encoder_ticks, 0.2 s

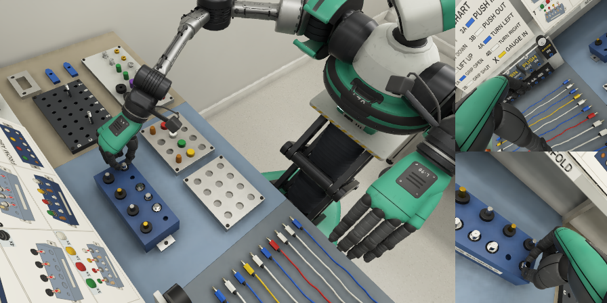R joints 93 51 -87 82 64 -57 38, 658 -267 70, 1 -1 -100, 100 0 1, 1, tips 15 35 125, 16 57 126, 7 44 68, -10 42 60, -21 40 54. L joints 104 55 -61 116 76 -100 55, 475 181 296, 0 0 -100, -100 0 0, 96, tips 15 12 123, 21 -106 124, 4 -106 125, -13 -107 122, -28 -104 102. Torso joints 233. Base. Camera 814 157 727, -47 -37 -80, -74 66 13
3106,2625,1054,2986,2782,1398,2484,1,15,35,125,16,57,126,7,44,68,-10,42,60,-21,40,54,3232,2675,1358,3369,2911,907,2677,96,15,12,123,21,-106,124,4,-106,125,-13,-107,122,-28,-104,102,233,0,0,2048

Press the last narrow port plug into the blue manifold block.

3103,2624,1053,2985,2779,1401,2486,0,16,41,123,17,51,124,7,44,68,-10,42,60,-21,40,54,3232,2675,1358,3369,2911,907,2677,96,15,12,123,21,-106,124,4,-106,125,-13,-107,122,-28,-104,102,233,0,0,2048
